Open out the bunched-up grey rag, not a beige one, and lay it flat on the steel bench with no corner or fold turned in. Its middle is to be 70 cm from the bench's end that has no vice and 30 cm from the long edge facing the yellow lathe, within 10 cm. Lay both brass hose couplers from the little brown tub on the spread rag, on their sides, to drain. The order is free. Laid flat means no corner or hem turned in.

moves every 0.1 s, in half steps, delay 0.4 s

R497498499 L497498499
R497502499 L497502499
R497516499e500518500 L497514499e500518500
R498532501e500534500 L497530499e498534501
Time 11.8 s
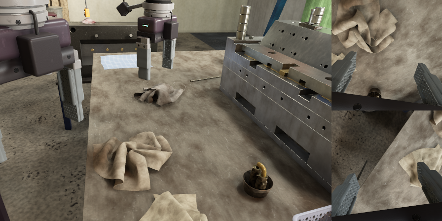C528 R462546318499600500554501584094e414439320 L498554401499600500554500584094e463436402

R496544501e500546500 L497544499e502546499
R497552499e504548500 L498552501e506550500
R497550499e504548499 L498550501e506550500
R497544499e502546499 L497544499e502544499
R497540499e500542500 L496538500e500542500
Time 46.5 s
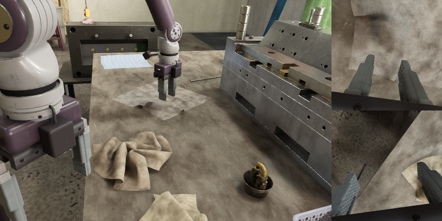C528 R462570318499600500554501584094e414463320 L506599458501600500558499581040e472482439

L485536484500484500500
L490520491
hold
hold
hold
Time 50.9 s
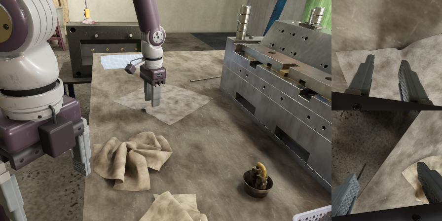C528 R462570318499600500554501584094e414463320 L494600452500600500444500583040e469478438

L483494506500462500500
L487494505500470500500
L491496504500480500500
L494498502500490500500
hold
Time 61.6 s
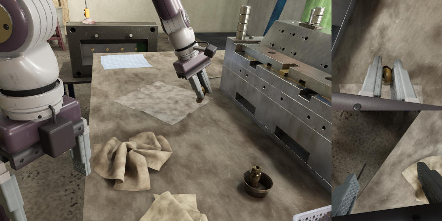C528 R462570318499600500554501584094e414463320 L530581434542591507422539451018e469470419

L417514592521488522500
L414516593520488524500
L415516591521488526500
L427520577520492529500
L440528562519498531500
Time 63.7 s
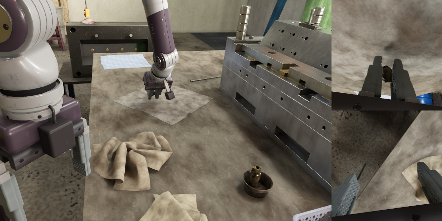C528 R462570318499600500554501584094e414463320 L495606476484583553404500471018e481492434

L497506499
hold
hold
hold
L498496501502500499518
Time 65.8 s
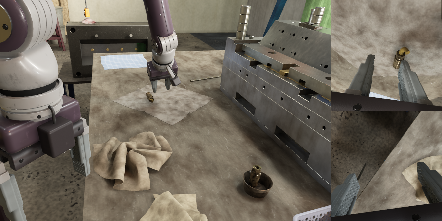C528 R462570317499600500554501584094e414463320 L508591463509588547406524475039e476476426

L563470429473504468503
L551476438473504474500
L533482453478504483500
L522488464484502487500
L522488468486502491500
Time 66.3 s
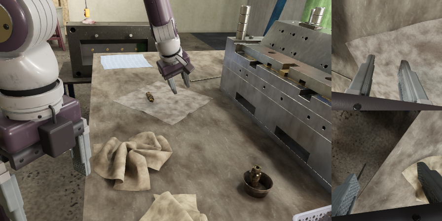C528 R462570318499600500554501584094e414463320 L525583445537588528416545470042e472470420

L523488470486502491500
L522490468486502491500
L523490453480502488500
L531488437473502487500
L537488424467504487500
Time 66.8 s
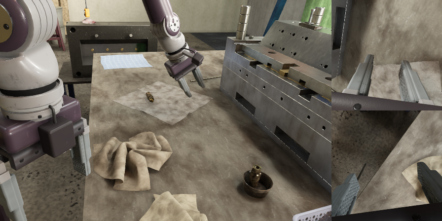C528 R462570318499600500554501584094e414463320 L532580435547587514421549464042e465473417

L541492416462506489500
L537494411460506492500e508534493
L533498408461506494500e522522496
Re500498500 L530502405460506496500e525530493
Re500498500 L527504404460506501500e527538492
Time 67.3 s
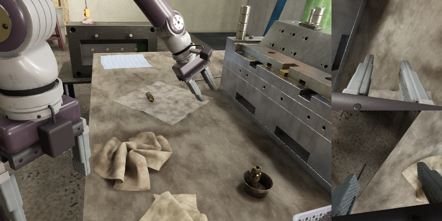C528 R462570318499600500554501584094e414463320 L540578420555583494424547455042e455487412

L523506403459508505500
L521510404460508507500
L521510404461508509500
L519508405461508511500
L516506419467506508500
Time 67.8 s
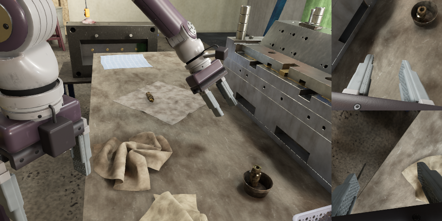C528 R462570318499600500554501584094e414463320 L548579396555575463422530445042e462495410

L511504440475504507500
L506502466486502503500
hold
L499496496497500499500
hold
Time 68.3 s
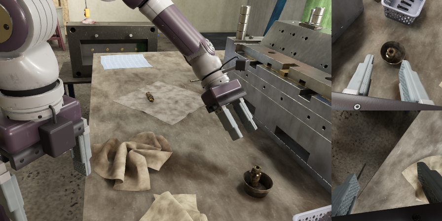C528 R462570318499600500554501584094e414463320 L553582372545564438417504445042e471505406

L498500501500500500495
L507516491500504500500
L517536476501508502500
L521550471503506501500
L519548471502504499500
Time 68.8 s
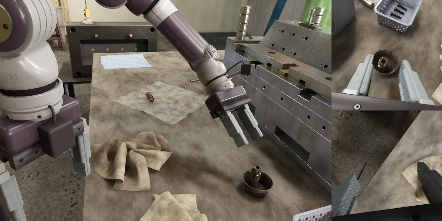C528 R462570318499600500554501584094e414463320 L553583369543562434416500445037e472506406

L514536475
L509524484
L503512490
L499504496
hold
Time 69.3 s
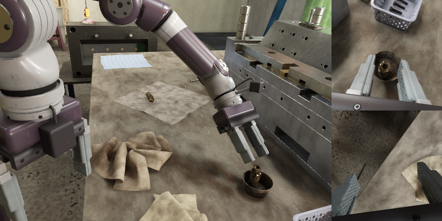C528 R462570318499600500554501584094e414463320 L558593363539563433414500450037e478518403

hold
L498496501500500500463
hold
hold
hold
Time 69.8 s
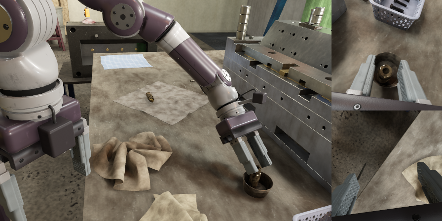C528 R462570318499600500554501584094e414463320 L559596362540563433414500449037e479520402

hold
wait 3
L497468499
L496438501
L495416510504500499500
L495414526507500497500
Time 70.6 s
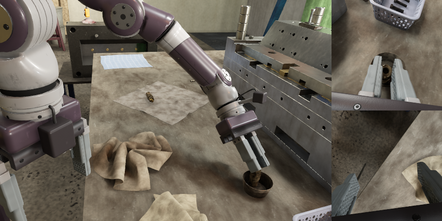C528 R462570318499600500554501584094e414463320 L559596362539563433414500449018e479520402

L494436562519498493500
L490468598528494489500e473454530
L487484616532494490500e467466532
L484488620535494491500
L477494618536494495500
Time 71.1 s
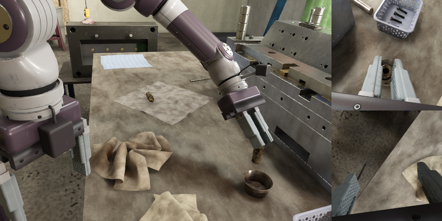C528 R462570317499600500554501584094e414463320 L558579369542566438415506448019e475503404

L468498617539496496500
L458502615538496498500
L452506615539496500500
L448510610536496505500
L444512610537496507500
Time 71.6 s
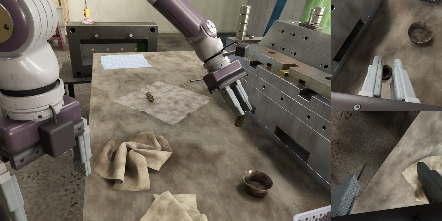C528 R462570318499600500554501584094e414463320 L554577400551578463419529450019e467494412

L440514607535496508500
L437516603534496511500
L435516604533496513500
L435514604532494516500e497484527
L434514602531494518500
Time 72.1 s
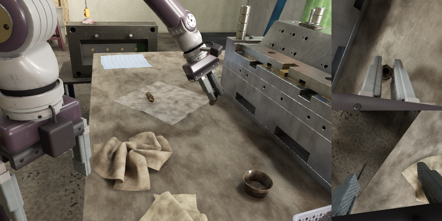C528 R462570318499600500554501584094e414463320 L539581432548587494419542460019e460487418

L435514604531496518500
L432518603528496522500
L435516598526496524500
L446522583525500527500
L460530563524508529500
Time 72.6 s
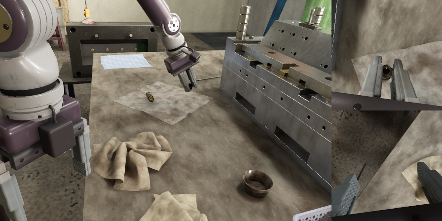C528 R462570318499600500554501584094e414463320 L525586457536591519415540467018e459484426

L477538535522514530500
L490542512522518530500
L496542501520522529500
L497540499517522528500
L497536499514520525500
